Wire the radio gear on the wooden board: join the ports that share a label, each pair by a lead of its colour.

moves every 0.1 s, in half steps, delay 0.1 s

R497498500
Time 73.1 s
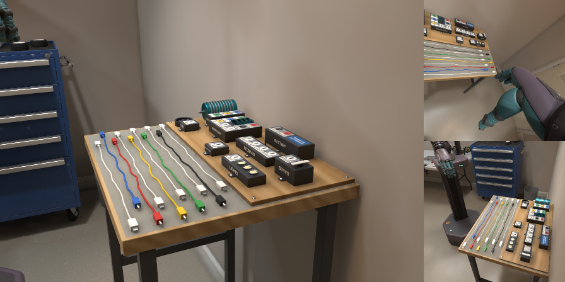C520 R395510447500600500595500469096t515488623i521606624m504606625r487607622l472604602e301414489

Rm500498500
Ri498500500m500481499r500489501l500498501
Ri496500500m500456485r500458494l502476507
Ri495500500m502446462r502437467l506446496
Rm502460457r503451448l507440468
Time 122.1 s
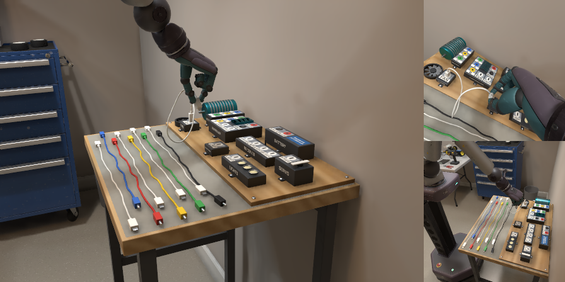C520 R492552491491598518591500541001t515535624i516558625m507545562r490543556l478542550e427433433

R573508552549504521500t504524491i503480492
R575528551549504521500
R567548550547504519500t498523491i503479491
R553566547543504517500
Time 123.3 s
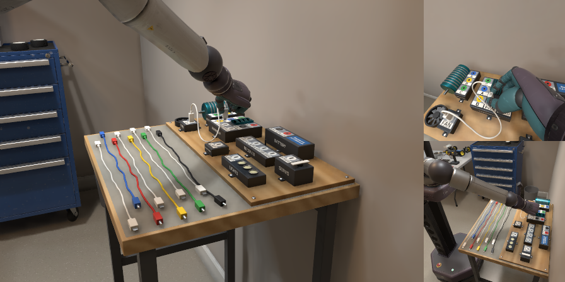C520 R510566509476577558592500539002t515536625i516560626m507545562r490543556l478542550e454480405

hold
hold
R496498500
R496498502
hold
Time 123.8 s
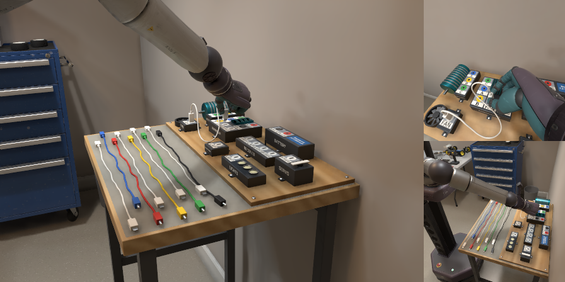C520 R510566509476577558592500539002t515536624i516560625m507545562r490543556l478542550e454480405

hold
hold
hold
R498504500500500498500
R498510500500500496500
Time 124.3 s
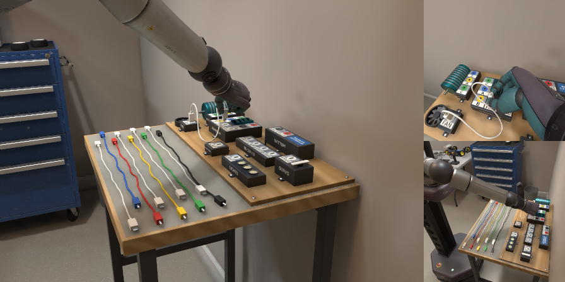C520 R510566509476578558592500539002t515536624i516560625m507545562r490543556l478542550e454480405

R498514498
R498512498
R498508498500500498500
R500506498
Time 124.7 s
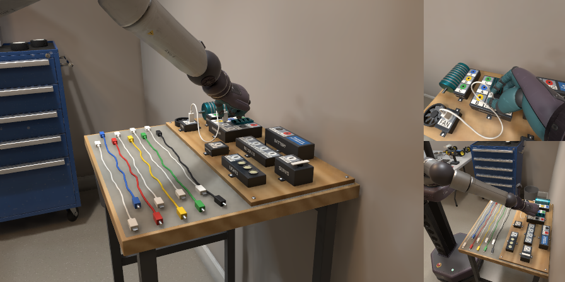C520 R510568509477578558592498539002t515536624i516560625m507545562r490543556l478542550e455481405

hold
R498502500
R498500500
hold
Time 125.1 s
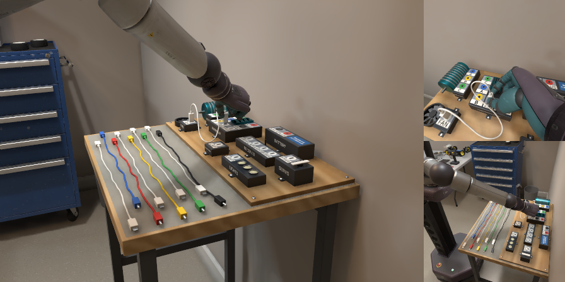C520 R510568509478578558592498539002t515536624i516560625m507545562r490543556l478542550e455482405

hold
R496502498502504498500
R496502498502506496500
R496504498502498496500t502512496i502488496
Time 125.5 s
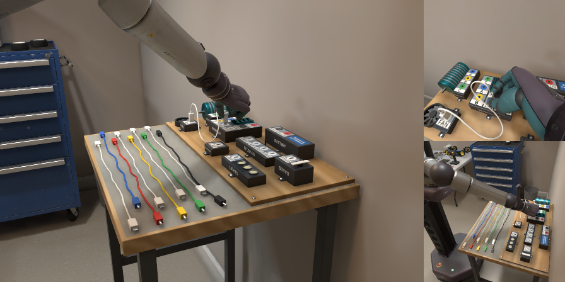C520 R510569509479578559593497537002t515536624i516560625m507545562r490543556l478542550e455482405

R498506498502488496500t502515495i502486495
R498508498502488494500t502517494i503483494
R496508498504494494500t502519493i503481493
R494510500504490492500t502521492i504479492
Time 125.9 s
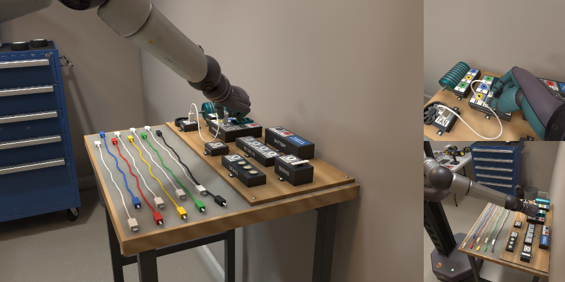C520 R510569509479578559591494541001t516536624i516559625m507545562r490543556l478542550e455486402

R494512502504486492500t502524490i504477490
R494514500502494494500
R496512500502508496500t501523491
R496512500500506498500i499477489
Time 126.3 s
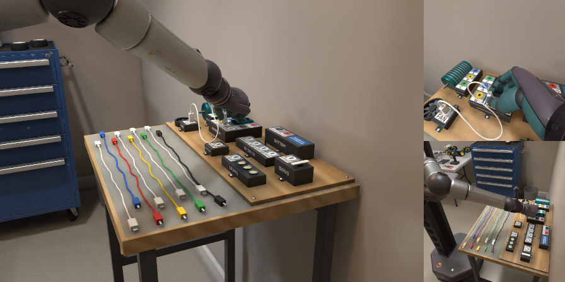C520 R509570509479578559589490545000t517537624i521559626m507545562r490543556l478542550e455491399

R498512502500498498500
R498512500500492500500
hold
R496512500
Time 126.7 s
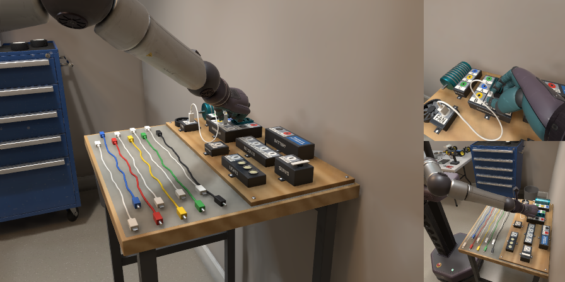C520 R509570509480577560589489544001t517536624i517559625m507545562r490543556l478542550e455492399

hold
hold
R494514502500496500500
R496516502502494498500t501524490
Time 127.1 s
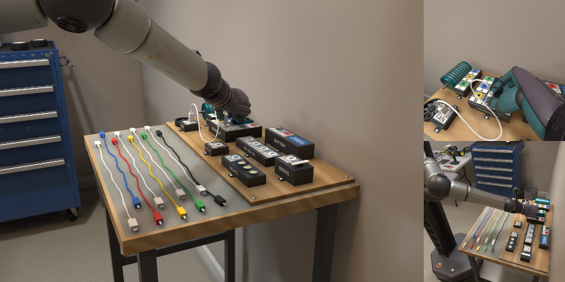C520 R510570509479577560589489545001t517536624i517559625m507545562r490543556l478542550e455493398

R494518500504504498500i504476490
R492520500504514498500
R492516500502510498500
R494514500500500498500
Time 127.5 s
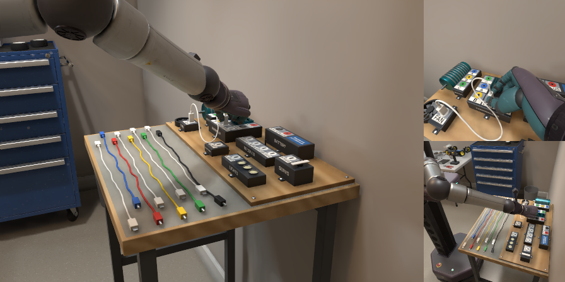C520 R510571508482576563590486542000t518537624i516560625m507545562r490543556l478542550e454495397

hold
R496514502498494500500t499523491i505475489
hold
hold
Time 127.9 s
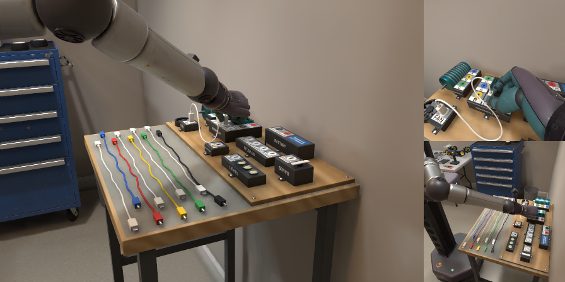C520 R510571508482576562589486543000t518538624i516560625m507545562r490543556l478542550e454496397

hold
R492514504t498522491
R492514504500500500500
R494514502
R496514498498500502500
R498508498493504512500t497522491
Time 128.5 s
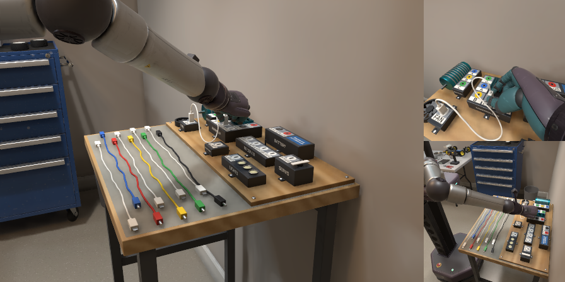C520 R510571508482576563589485543000t518538624i516560625m507545562r490543556l478542550e454497396

R500500500489510523500t497517493i504480492
R500498502489510523500t499506498i501493498
R500500502493508514500t500499500i499501500
Rt501497500i499503500
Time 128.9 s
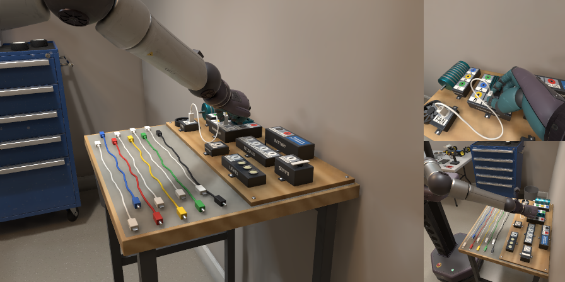C520 R510571508478576560591495540001t517537624i517560626m507545562r490543556l478542550e455489401

Rt501496500i499505500
R498498500
Rt500497500i500501500m500500501
Rt498498500m500500502r500499502l500499501
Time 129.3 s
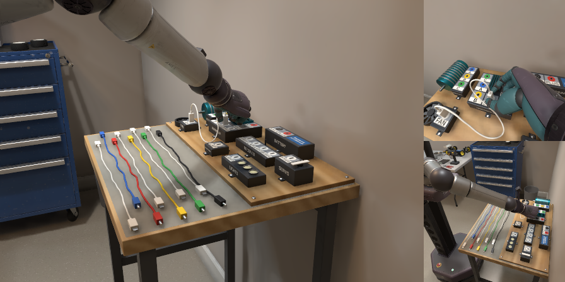C520 R510572508477577560592498539008t518532624i515565626m507545562r490543556l478542550e455487403

R498496498t498498500m500499507r500498506l501498505
R503482490t498498500m500499505r500499504l500499504
R509462477m500499507r500497504l501499506
R510432465496500498500t499499500m499500505r500498504
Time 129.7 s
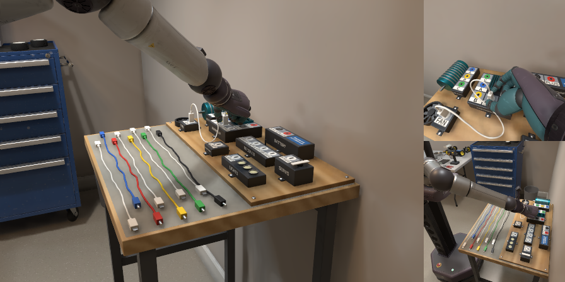C520 R510571508477577560592498539009t516530624i516564626m507544568r490541560l478540554e455486403

R503410456488500495500t499500500i500499500m499500505r500499505l501499504
R485404449477498489500t499505499i500494498m500500502r500501503
R464416442465498486500t499500500i500499500m500500502r500501502
R448440437459500484500t500505499i500494499m500500499r500501500
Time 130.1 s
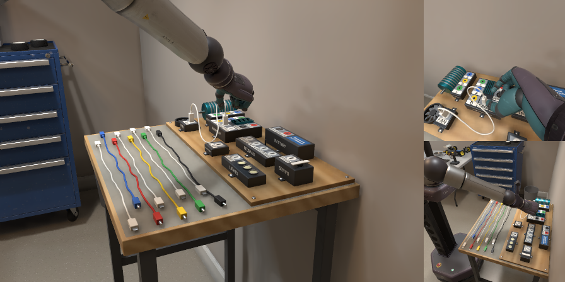C520 R511559502479580555592498539008t515530624i516563625m506543573r490540565l479539559e451473401

R442460433455500483500t501509497i501491497m500500497r500500497l500500498
R442478431455500481500t500499500i500502500m500500501r500500501l500500501
R444486433455498481500t500496502m500500502r500500501l500500501
R446494435455498481500i499507502
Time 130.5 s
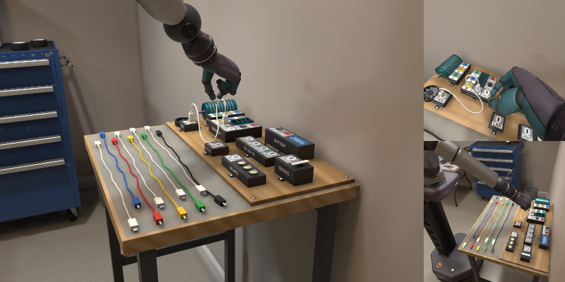C520 R503552491487593535592498540000t516536622i516556623m506543572r490540564l479539559e439447411

R450496435455498481500
R454500435455500481500t500499500
R458504434455500481500
R464508434455500481500
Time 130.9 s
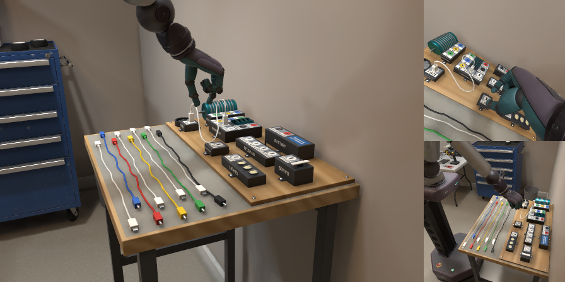C520 R495552479497599510591499541007t515531625i516563625m506544574r490540566l479539560e426432430

R470512434455498481500
R476516431455498481500
R482520429453498481500
R488526429453498479500e446554662
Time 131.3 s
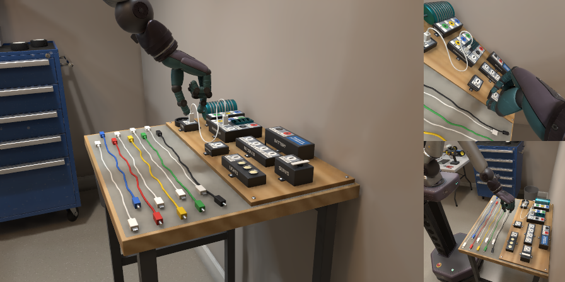C520 R490554468507599486591499542008t515530625i516563625m506544574r490540566l479539560e415429452

R494530428453498479500e454576663
R499536426455498479500
R503542424455498479500
R507552421455498479500
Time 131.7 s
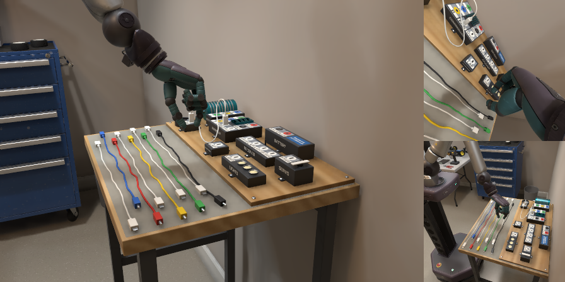C520 R489558455518591462591500542008t515530625i516563625m506544574r490540566l479539560e407438477

R509560423455498479500
R510568429459498480500
R510570439465498482500
R507564455
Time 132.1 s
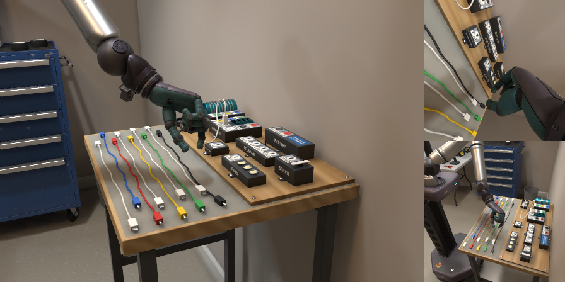C520 R490567443527576441590501543008t515530625i516563625m506544574r490540566l479539560e405463498

R506552470488500493500
R503532482
hold
R500506496
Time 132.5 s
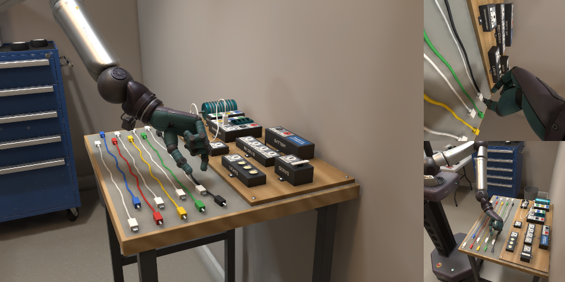C520 R492576436532568434590500543008t515530625i516563625m506544574r490540566l479539560e405482505

hold
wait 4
R500498496
hold
hold
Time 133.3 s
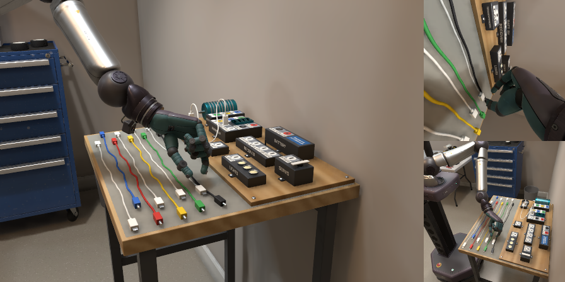C520 R492577436532568434590500543008t515530625i516563625m506544574r490540566l479539560e405484505

hold
hold
R505504480t500506500i500496500
R510508463
R517514445t500505500i500495500
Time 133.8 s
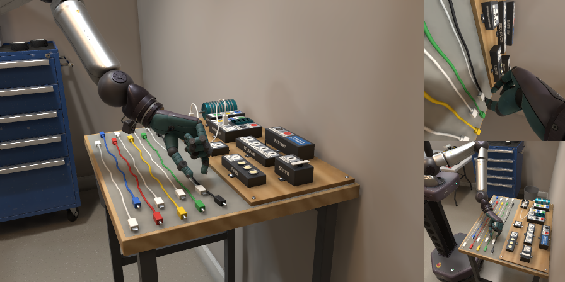C520 R492577436532568434590500543006t515531625i516562625m506544574r490540566l479539560e406484505

R518520441t500505500i501495500
R515526449502502500500t500505500i501495500
R510528463t500505500i501495500
R505522480t499505500i500495500
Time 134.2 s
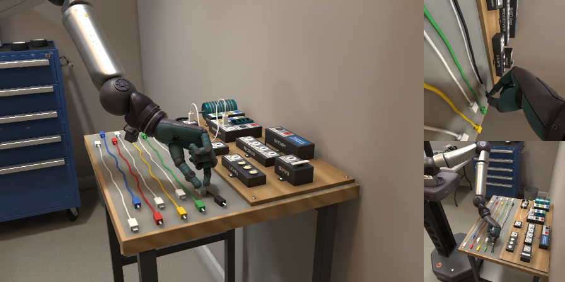C520 R495580427531568434590500543000t515538625i516556626m506544574r490540566l479539560e414486501

R502514492500500500500t500504499i500497499
R500512496t501512496i502489496m500500498r500500498l500500498
R498514498t502516494i503485494m500500497l501500498
Rt501510496i501493497m500500498
